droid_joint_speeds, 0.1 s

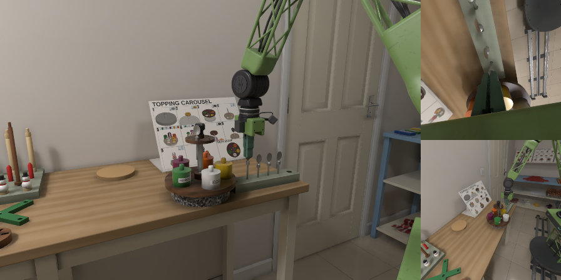R joints 8 26 128 0 25 -73, 640 -84 102, 0 0 -100, -90 43 0, 3. Torso joints 611. Base. Camera 154 669 376, 64 -74 -23, -76 -65 0

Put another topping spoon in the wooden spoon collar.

[-0.02, -0.20, -0.08, 0.00, 0.27, 0.02, 1.00, 0.000, 0.000, 0.000, 0.00]
